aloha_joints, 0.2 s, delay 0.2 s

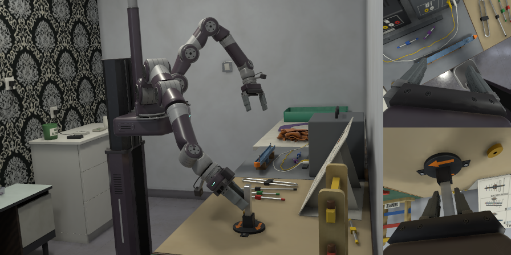R joints 56 59 47 33 83 36 -120, 496 -606 82, 75 -7 -66, 10 100 0, 36. L joints 27 26 2 117 43 38 77, 439 275 266, 25 -34 -91, -67 -73 9, 94. Torso joints 747. Base. Camera 701 -1926 535, -26 95 -16, 97 25 -6
[0.469, 0.461, 0.042, 2.036, 0.744, 0.662, 1.337, 1.00, 0.983, 1.028, 0.824, 0.577, 1.451, 0.631, -2.099, 0.38, 0.747, 0.000, 0.000, 0.000]

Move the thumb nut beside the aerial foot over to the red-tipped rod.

[0.469, 0.461, 0.043, 2.037, 0.745, 0.662, 1.336, 1.00, 1.014, 0.909, 0.912, 0.632, 1.462, 0.648, -2.142, 0.38, 0.747, 0.000, 0.000, 0.000]
